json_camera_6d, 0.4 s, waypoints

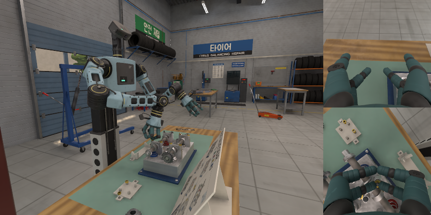R -69 175 860, -28 96 1, -49 -15 86, 0, tips 19 -7 108, 19 7 108, -19 10 109, -19 -9 109. L 240 32 1079, 66 73 -14, -38 18 -91, 112, tips 19 66 131, 19 -66 131, -19 -22 132, -19 23 131. Base. Camera 463, -1 -99 -17
{"right": {"position": [-0.069, 0.175, 0.860], "rotation": [-0.827, -0.239, -0.509, -0.487, -0.149, 0.861], "gripper": 0.000, "thumb": [0.019, -0.007, 0.108], "index": [0.019, 0.007, 0.108], "middle": [-0.019, 0.010, 0.109], "ring": [-0.019, -0.009, 0.109]}, "left": {"position": [0.240, 0.032, 1.079], "rotation": [0.641, -0.654, -0.401, -0.384, 0.180, -0.906], "gripper": 0.112, "thumb": [0.019, 0.066, 0.131], "index": [0.019, -0.066, 0.131], "middle": [-0.019, -0.022, 0.132], "ring": [-0.019, 0.023, 0.131]}, "base": [0.000, 0.000, 0.000]}

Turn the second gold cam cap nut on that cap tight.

{"right": {"position": [-0.067, 0.171, 0.884], "rotation": [-0.779, -0.415, 0.469, 0.567, -0.149, 0.810], "gripper": 0.000, "thumb": [0.019, -0.002, 0.105], "index": [0.019, -0.001, 0.103], "middle": [-0.019, 0.000, 0.103], "ring": [-0.019, 0.000, 0.103]}, "left": {"position": [0.240, 0.032, 1.079], "rotation": [0.640, -0.655, -0.402, -0.384, 0.180, -0.906], "gripper": 0.112, "thumb": [0.019, 0.066, 0.130], "index": [0.019, -0.066, 0.131], "middle": [-0.019, -0.022, 0.132], "ring": [-0.019, 0.023, 0.131]}, "base": [0.000, 0.000, 0.000]}
